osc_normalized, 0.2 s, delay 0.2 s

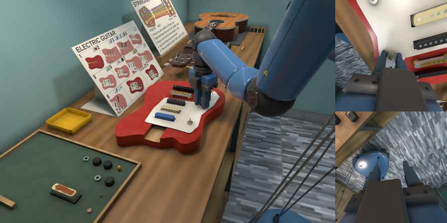R 355 -386 114, 1 0 -100, -5 -100 0, 60. L 466 29 66, 0 0 -100, 99 -10 0, 27. Base. Camera 8 630 529, 61 -57 -55, -70 -71 -4

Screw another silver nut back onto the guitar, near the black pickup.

[0.000, 0.000, 0.000, 0.000, 0.000, 0.000, -0.28, 0.000, 0.000, 0.000, 0.000, 0.001, 0.648, 0.43, 0.000, 0.000, 0.000]
